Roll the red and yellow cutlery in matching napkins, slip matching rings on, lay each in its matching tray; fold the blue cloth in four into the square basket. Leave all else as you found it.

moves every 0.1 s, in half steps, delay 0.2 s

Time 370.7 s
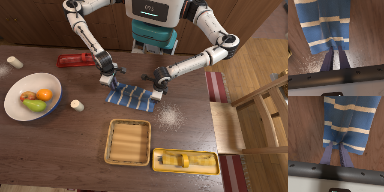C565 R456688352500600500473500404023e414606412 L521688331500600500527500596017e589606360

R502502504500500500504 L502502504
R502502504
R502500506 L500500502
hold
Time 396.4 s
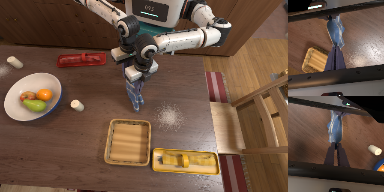C565 R479647347487599489420483443010e435581409 L495646325487599489581516557003e571590362

R492498492498480506500 L510496500498480506500
R492498490498480504500 L510498502498480506500
R492496490496480504500 L510498502498480504500
R492496490496480504500 L508498500498480504500
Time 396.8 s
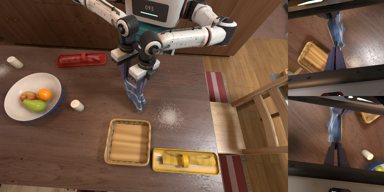C565 R477646345486598485430479431010e434582409 L497646325486598485570521569003e576589362

R494496488496480504500 L506498500496480504500
R497498486496480504500 L506496502496480502500e510486506
R495498486494480504500 L506496502494480502500
R495498486494480502500e490496506 L504498504494480502500
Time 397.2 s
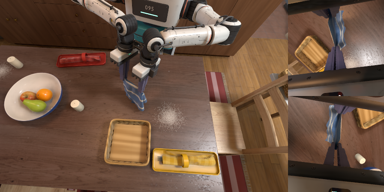C565 R476645343486597480443475422010e432582410 L499645326485597480557525578003e579589362

R497498486494480502500 L502498504494480502500
R497496484494480502500 L502498504494480502500
R497496484494480502500 L502498504494480502500
R495498486494480502500 L504496504496480502500
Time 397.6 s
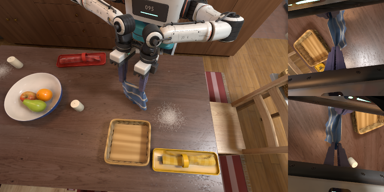C565 R475645339487595473456470415010e430581411 L499645326488595473544530585003e580586363

R497498486494480502500 L504496502494480502500
R497496484494480502500 L502498504494480502500
R497496484494480502500 L504498504494480502500
R497498484494480502500 L504496504494480502500
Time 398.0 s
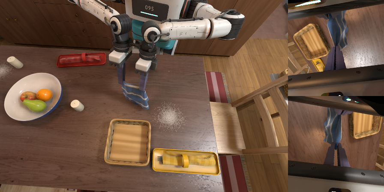C565 R474644336491594467470466411010e427583411 L500644327491594467530534589003e580584364

R497498486492480504500 L504496504494480502500
R497496486492480502500 L504496502494480502500e494486506
R497496486494482502500 L504498504496480504500
R498498488496484502500 L502498504496484502500
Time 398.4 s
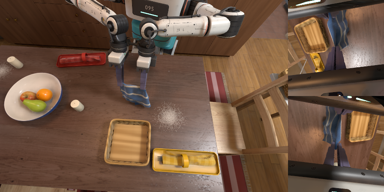C565 R473644332495592461485461409010e425584412 L501643328495592461515539591003e579582365

R498498492496488502500 L502498502496488500500
R498498496 L502498502498492500500
R498500498500498500500
hold
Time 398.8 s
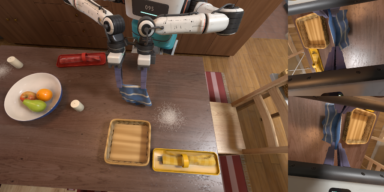C565 R473643330498591458496458410010e422585413 L501643329498591458504542591003e577580366

hold
R500500500
hold
hold
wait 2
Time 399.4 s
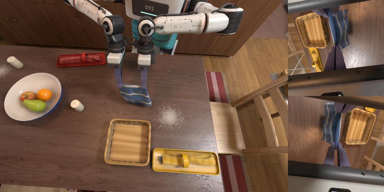C565 R473643330498591458496458409010e422585413 L502643329499591458504542591003e577580366

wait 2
R500500502500502500500 L500500500500502500500
R500498504500504498500e500492504 L498498498500504498500
R502498506502508496500 L498494498502508496500
R502496508502512494500 L498490498502512494500
R504496510504516492500 L498490496502516492500
R504496512504516490500 L496490496502518492500
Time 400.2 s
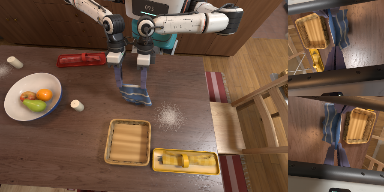C565 R473643331498591459491459409010e422584413 L501642328499591459509541591003e577580366

R504496512502516490500 L496490496504516492500
R504496512504516492500 L496488496504516492500
R504496512504516492500 L498488496502516492500
R504496512504518492500 L498488496502516492500
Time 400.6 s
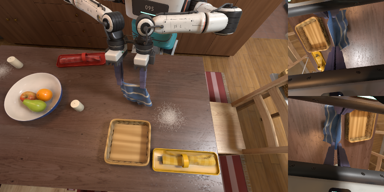C565 R473642334500592461477462410010e422584414 L501640327499592462523537590003e576580366

R504496512504518492500 L496488496502518492500
R504496512504516490500 L498490496502518490500
R504496512502516490500 L498490496504516490500e488492504
R504496512502516492500 L496488496504516492500
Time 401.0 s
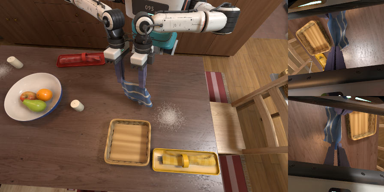C565 R474641336500593464463467413010e422583414 L500637327500593464538534586003e574580366

R504496512504516492500 L498488494502516492500
R504496512504516492500 L498490496502516492500
R504498510500516490500e496492508 L496490496500516490500
R506498508498516490500 L496490496498516490500
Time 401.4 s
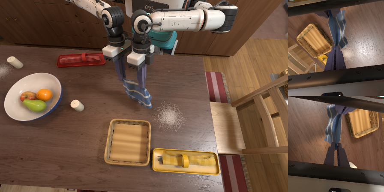C565 R475640339502594467450472418010e421583415 L500634325502594466550528582003e571579366

R508500506498514488500 L496490498496514490500
R510504504496514488500 L496492498494514488500
R508506504494514488500 L496492498494514488500
R508504504492514488500 L494492498494514488500
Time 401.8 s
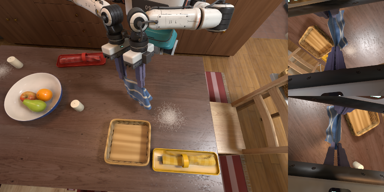C565 R477640341506593465438476425010e419582417 L499632325506593465562525575003e568578367

R508504504492512488500 L496492496492514488500
R510504504494512488500 L496492496492512488500
R510504502494514488500 L494492498492512488500
R508504502494514490500 L494492498494514490500
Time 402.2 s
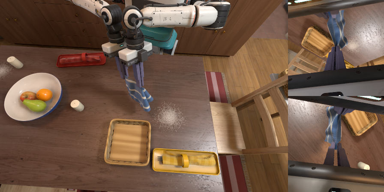C565 R478641342511591459429478433010e415583419 L498631324510591459572522566003e564577368

R508504504494512490500 L494492498494514490500
R508504504494514488500 L494492498492514488500e488488510
R508504504492514488500 L494492498492514488500
R508502502492512488500 L494492498494514488500
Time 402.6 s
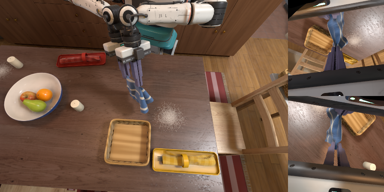C565 R481642342514588454420482442010e413584420 L497629324514587454580518558003e561576369

R508504502494512488500 L494492498494514488500
R508504502494514488500 L494492498492514488500
R508504502492514488500 L494492498492514490500
R508504502492512490500e494496508 L496492498492512490500
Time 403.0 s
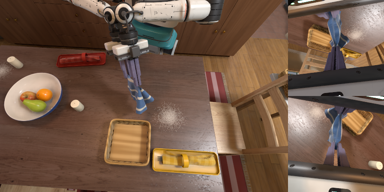C565 R482643343517584448413488452010e410585422 L495627323517584448587513548003e558574371

R508504498490512490500 L496494498490510490500
R508502492488510492500 L496494498488510492500
R506506490486510491500 L494494498486510491500
R506506490484510493500 L494494498484510491500
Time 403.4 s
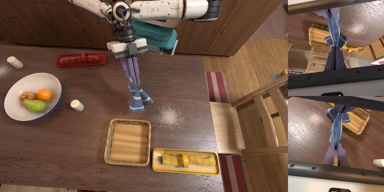C565 R484643343518578440408492461010e409585423 L494626323518578440592508539003e557572372

R506504488484510493500 L494494498484510493500
R506504488486510493500 L496494498486510493500
R506506490486508493500 L496494498486510493500
R506504490484508493500 L496492500484510493500
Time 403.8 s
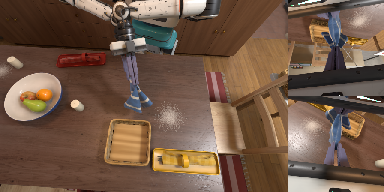C565 R486645340517570430405493470010e408587423 L493624322517570430595507531003e556571373

R506504490484510491500 L496492500484510491500
R506504488484510491500 L496494500486510491500
R506504488484510493500 L494494500486510493500e494488510
R506504490484510493500 L494494498484508493500
